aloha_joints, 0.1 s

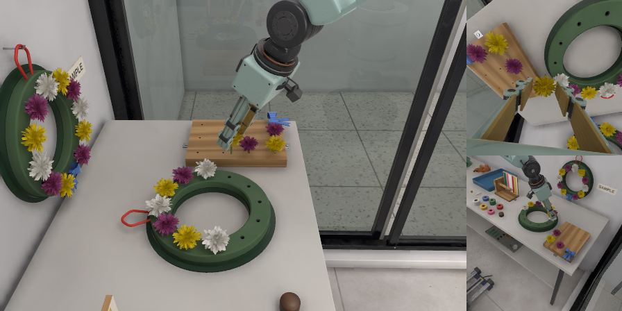R joints 34 37 92 1 26 -2, 828 -545 128, 35 -24 -91, 54 84 -1, 57. Torso joints 55. Base. Camera 812 238 655, 2 -80 -61, -100 -2 -1
[0.601, 0.649, 1.600, 0.013, 0.456, -0.039, 0.32, 0.055, 0.000, 0.000, 0.000]

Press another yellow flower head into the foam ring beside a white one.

[0.575, 0.653, 1.631, 0.014, 0.428, -0.012, 0.32, 0.055, 0.000, 0.000, 0.000]
